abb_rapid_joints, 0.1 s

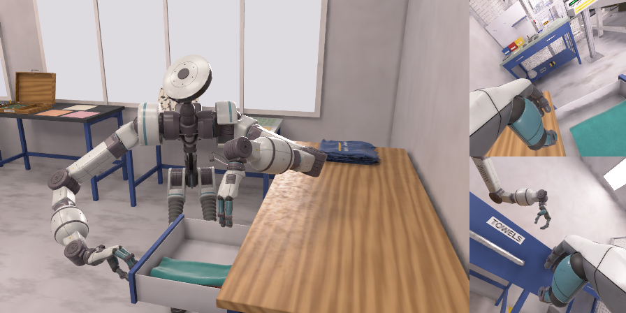R joints 50 58 -41 94 -7 39 58, 686 -233 691, 42 70 -57, 30 49 82, 43, tips 21 26 153, 30 90 154, 6 89 154. L joints 105 46 -61 112 58 -83 45, 768 137 947, -1 0 -100, -97 24 1, 43, tips 21 -26 153, 30 -89 154, 6 -89 155. Torso joints 323. Base. Camera 2015 41 1587, -95 9 -31, 10 99 0
T_ROB_R: MoveAbsJ [49.5,58.5,-41.1,94.4,-6.6,38.5,58.4], vmax, fine, tool0;
T_ROB_R: g_MoveTo 42.9;
T_ROB_R: Set_thumb [21.4,26.3,152.8];
T_ROB_R: Set_index [29.8,89.7,154.3];
T_ROB_R: Set_middle [5.8,89.5,154.3];
T_ROB_L: MoveAbsJ [105.4,46.4,-60.8,112.1,57.5,-82.8,44.6], vmax, fine, tool0;
T_ROB_L: g_MoveTo 42.6;
T_ROB_L: Set_thumb [20.9,-26.2,153.3];
T_ROB_L: Set_index [29.8,-89.3,154.4];
T_ROB_L: Set_middle [5.6,-89.2,154.6];
Set_torso [323.2];
Set_base [0.0,0.0,0.0];

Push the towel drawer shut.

T_ROB_R: MoveAbsJ [50.1,57.9,-41.5,94.6,-7.0,37.8,58.6], vmax, fine, tool0;
T_ROB_R: g_MoveTo 43.1;
T_ROB_R: Set_thumb [21.4,25.6,153.0];
T_ROB_R: Set_index [29.8,89.5,154.3];
T_ROB_L: MoveAbsJ [105.3,46.5,-60.9,112.3,57.0,-82.7,44.7], vmax, fine, tool0;
T_ROB_L: g_MoveTo 42.4;
T_ROB_L: Set_thumb [20.8,-26.3,153.3];
T_ROB_L: Set_index [29.9,-89.9,154.2];
T_ROB_L: Set_middle [5.2,-89.5,153.9];
